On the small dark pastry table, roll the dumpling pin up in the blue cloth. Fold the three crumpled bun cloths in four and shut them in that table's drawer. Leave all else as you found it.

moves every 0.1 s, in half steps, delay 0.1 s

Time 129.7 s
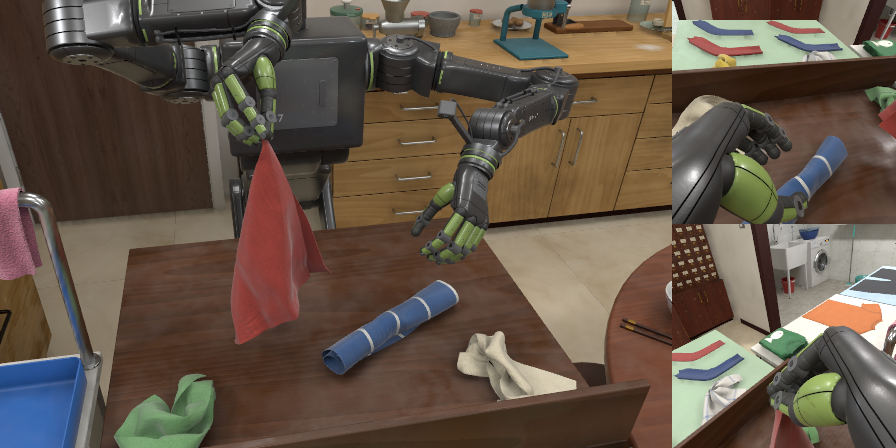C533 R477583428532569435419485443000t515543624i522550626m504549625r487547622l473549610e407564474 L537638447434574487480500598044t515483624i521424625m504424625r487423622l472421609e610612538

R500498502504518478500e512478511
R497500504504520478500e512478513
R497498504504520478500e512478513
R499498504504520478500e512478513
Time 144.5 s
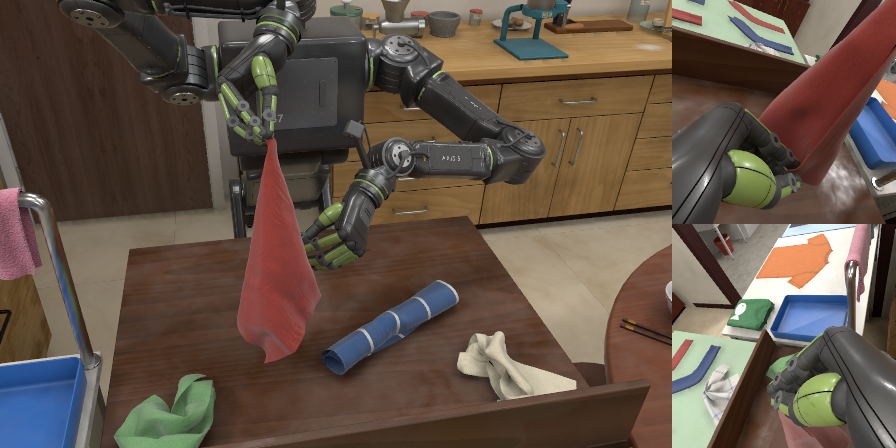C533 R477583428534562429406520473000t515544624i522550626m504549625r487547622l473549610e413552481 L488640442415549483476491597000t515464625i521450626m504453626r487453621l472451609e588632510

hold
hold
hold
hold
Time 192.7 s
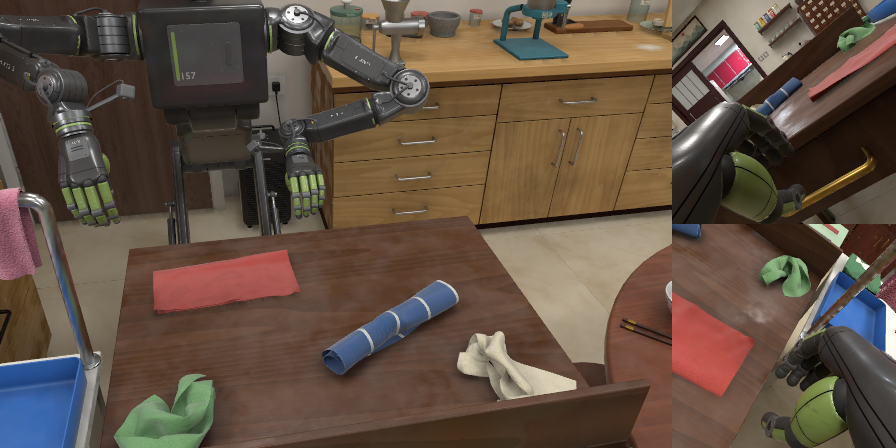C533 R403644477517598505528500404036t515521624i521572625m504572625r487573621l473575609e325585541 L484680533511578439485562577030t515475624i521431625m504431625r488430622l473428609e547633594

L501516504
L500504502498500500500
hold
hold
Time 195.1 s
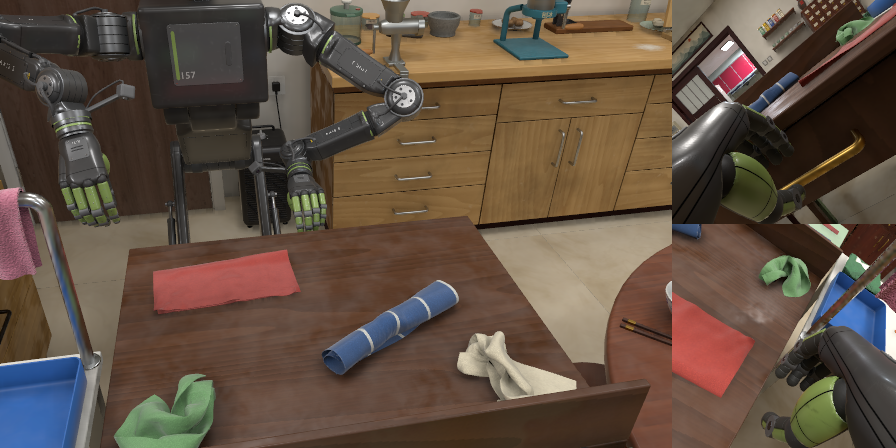C533 R403644477517598505528500404036t515521624i521572625m504572625r487573621l473575609e325585541 L485689530512576437485565575030t515475624i521431625m504431625r488430622l473428609e544637593

L501508494
L501508494
L501506496
L501506496
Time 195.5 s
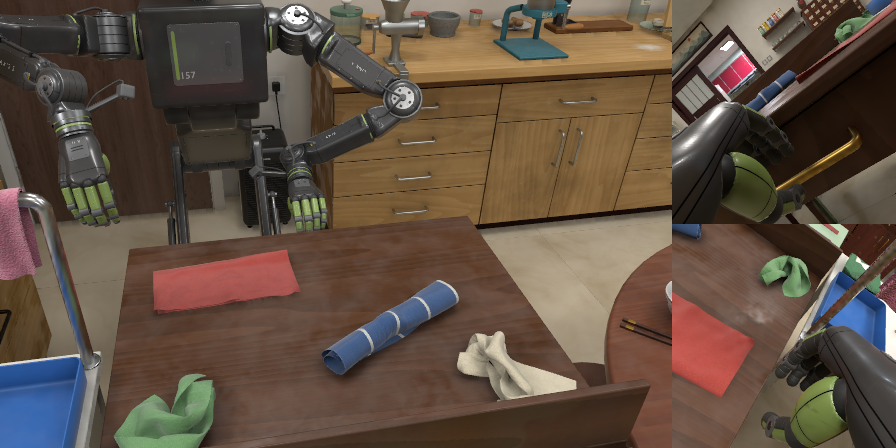C533 R403644477517598505528500404036t515521624i521572625m504572625r487573621l473575609e325585541 L486691528512576437485565575030t515475624i521431625m504431625r488430622l473428609e543638592

L501508494
L501508494
L501506494
L501506494
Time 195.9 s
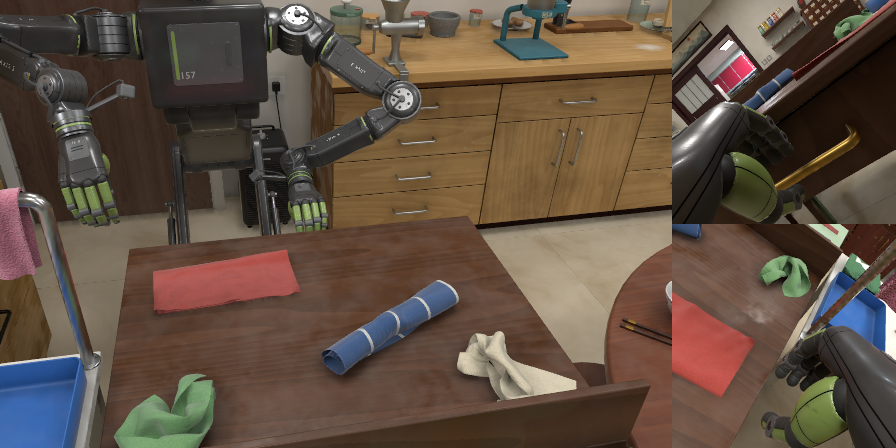C533 R403644477517598505528500404036t515521624i521572625m504572625r487573621l473575609e325585541 L486693527512576437485565575030t515475624i521431625m504431625r488430622l473428609e543638592

L501508494
L501508494502498500500
L501506494
L501506494500500500500
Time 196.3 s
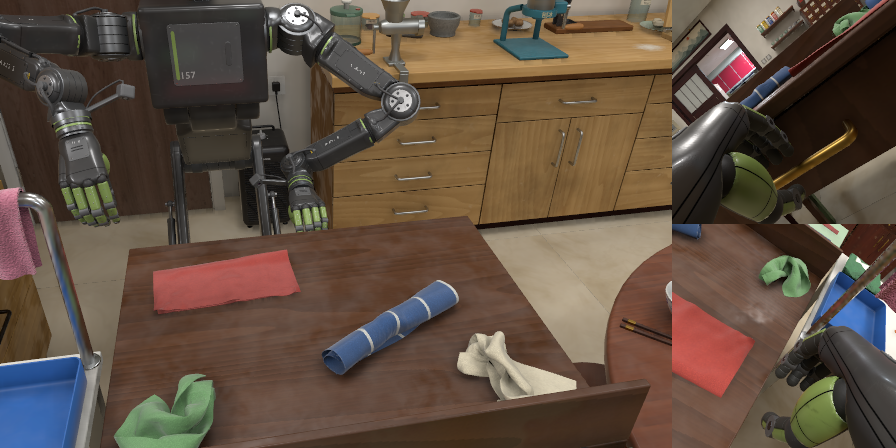C533 R403644477517598505528500404036t515521624i521572625m504572625r487573621l473575609e325585541 L486695525513577437485564575030t515475624i521431625m504431625r488430622l473428609e542639591

L501506494
L501506494
L501508494
L501508494
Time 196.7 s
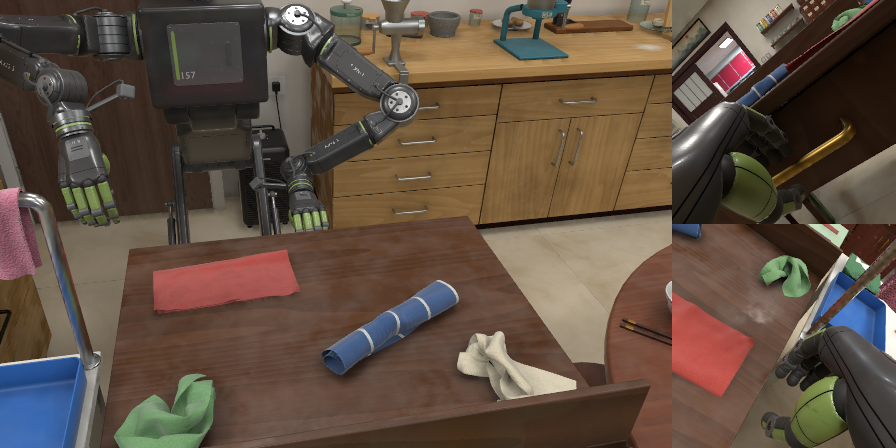C533 R403644477517598505528500404036t515521624i521572625m504572625r487573621l473575609e325585541 L486697523513577437485564575030t515475624i521431625m504431625r488430622l473428609e541640591

L501504496e496498491
hold
hold
hold
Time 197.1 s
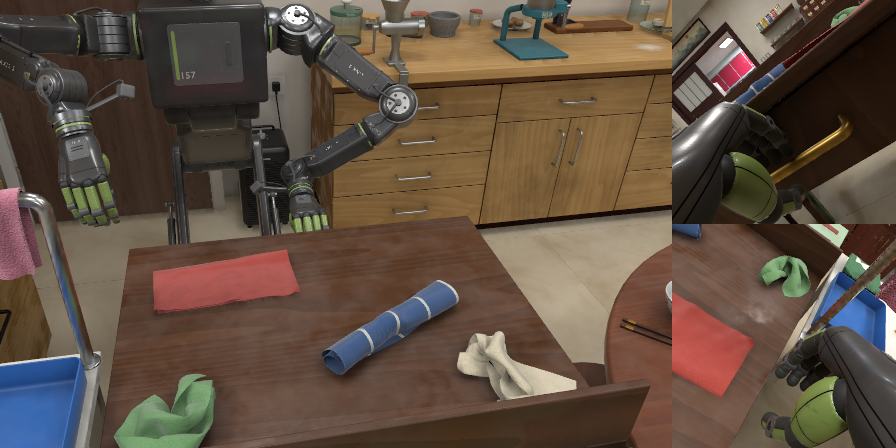C533 R403644477517598505528500404036t515521624i521572625m504572625r487573621l473575609e325585541 L487698522512577437485564575030t515475624i521431625m504431625r488430622l473428609e541640589

hold
hold
L502500502
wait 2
L500498502
hold
Lt500497500i500503500m500505500r500505500l500505500
hold
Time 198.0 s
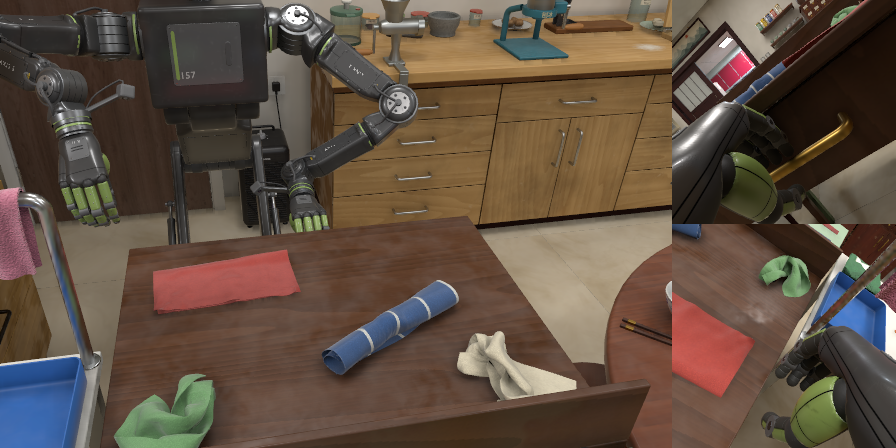C533 R403644477517598505528500404036t515521624i521572625m504572625r487573621l473575609e325585541 L487699522513577437485564575029t515475624i521431625m504431625r488430622l473428609e541640590

L500498502t500497500i500503500m500505500r500505500l500505500
Lt500497500i500503500m500505500r500505500l500505500
Li500503501m500501500r500505500l500505500
Lt499497500i500503500r500505500l500505500
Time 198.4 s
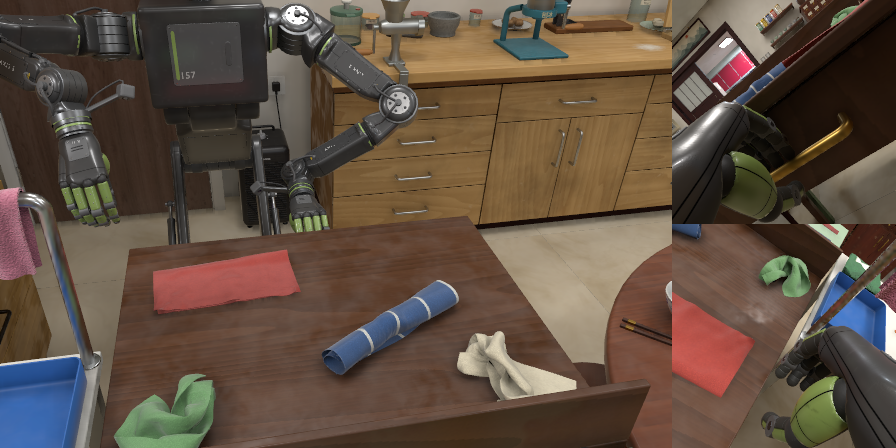C533 R403644477517598505528500404036t515521624i521572625m504572625r487573621l473575609e325585541 L487698522513577437485564575021t516472624i521435625m504436626r488437622l472435609e541640590

Lt499497500i500505500m500499499r500500499l500505500
Lt500497501i500501500r500499499l500505500
Lt500497501l500505500
Lt500496500l500505500
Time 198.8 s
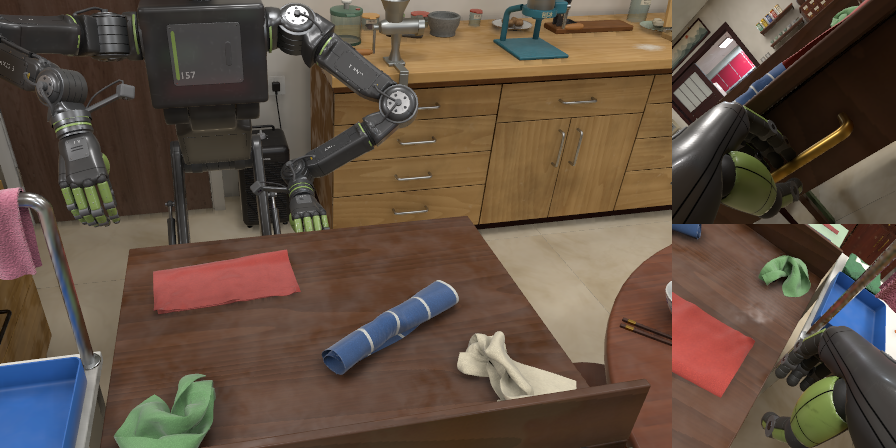C533 R403644477517598505528500404036t515521624i521572625m504572625r487573621l473575609e325585541 L487698522513577437485564575018t515468624i521436626m504435625r487437621l472442609e541640590

Lt500494499l500505500
Lt500494499r500499500
Lt500496500
Lt500497500
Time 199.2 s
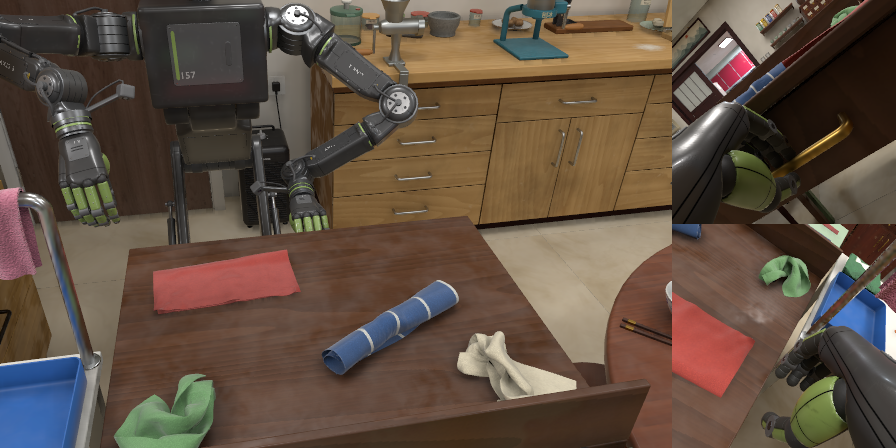C533 R403644477517598505528500404036t515521624i521572625m504572625r487573621l473575609e325585541 L487698523513577437485564575012t515462624i521436626m504435625r487436621l472447609e541640590

Lt500497500
Lt500496500
Lt500501500i500503499l500495500
Lt501487495i499510497m500504499r500501500l500492500
Lt503473487i499518494m500508497r500503499
Lt505465480i499522491m501510496r501504499
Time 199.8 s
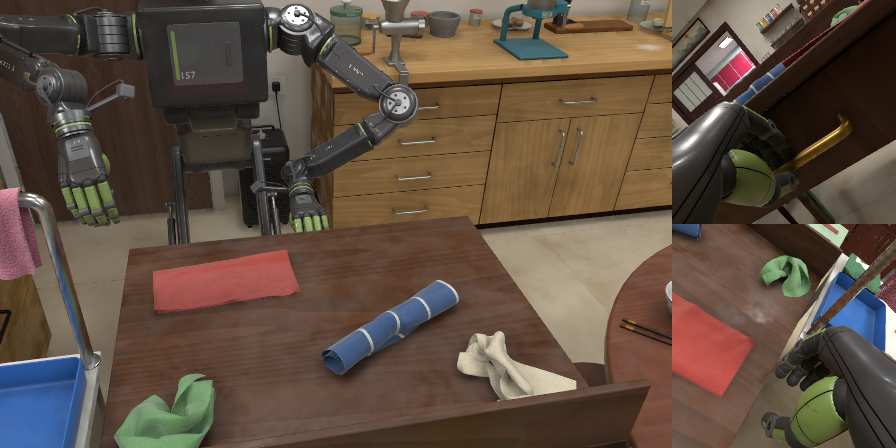C533 R403644477517598505528500404036t515521624i521572625m504572625r487573621l473575609e325585541 L487698523513577437485564575009t515459624i521436626m504435625r487436621l472443609e541640590

Li499522491r501504499
Lm501510496l500501500
Lr500504499
Lt505468481
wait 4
L500496500
hold
hold
L500496502
L499496506
L498496512
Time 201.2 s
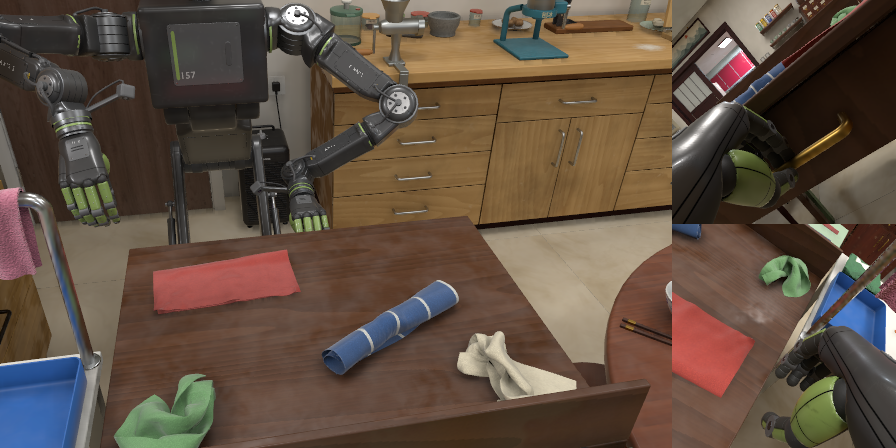C533 R403644477517598505528500404036t515521624i521572625m504572625r487573621l473575609e325585541 L487699523513577437485564575006t515458623i520437625m504437625r488437621l472441609e541640590

L496496518
L495496525
L494500529
L494508527t503486492i500517494m500507497
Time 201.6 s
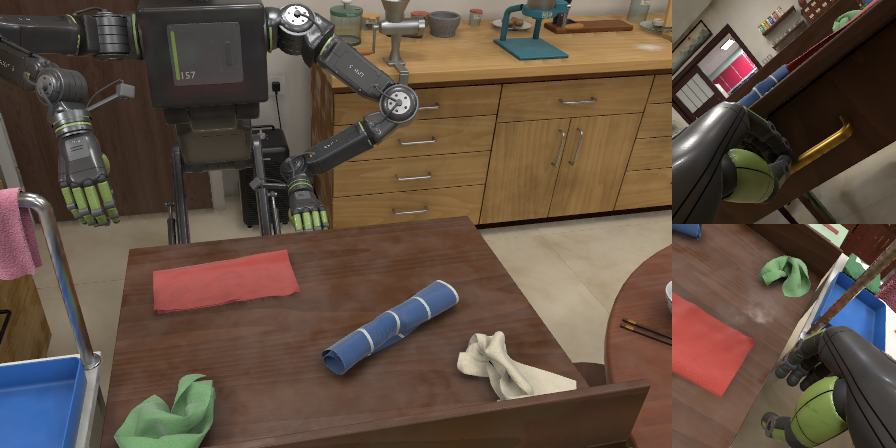C533 R403644477517598505528500404036t515521624i521572625m504572625r487573621l473575609e325585541 L486697525513576436485565575000t515444617i520439625m505439624r488440620l472441609e541640591

L495506525t503489494i500516494m500503499
L500498500t503488493m500503499r500501500
Lt503486492i499517494m500504499
Lt503485491i499517493
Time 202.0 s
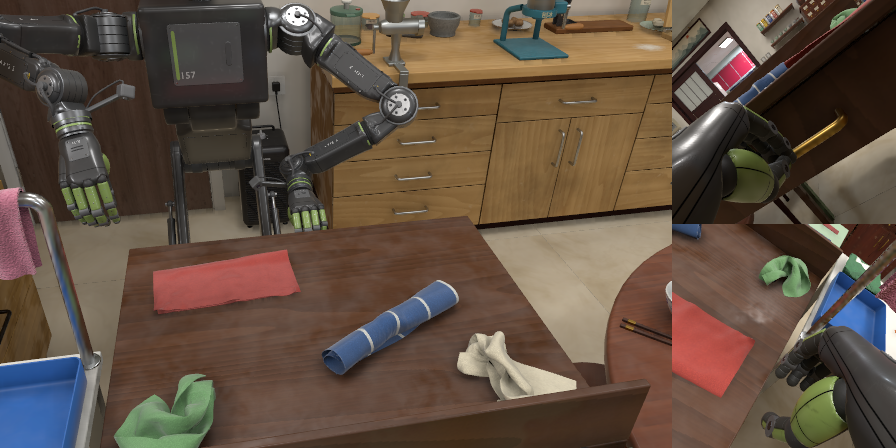C533 R403644477517598505528500404036t515521624i521572625m504572625r487573621l473575609e325585541 L486698527513577437485564575000t516445618i521440625m504441623r488441620l472441609e541641592

Lt504484490i499518493m500504498r500501500
Lt504482490i499518493m500504498r500501500l501501500
Lt499516506i500499501m500497502r500498501
Lt499513506i500502501m500501502r500502501l500505500
Lt499512505i500504501
Li500505500m500504500r500504501l500505500
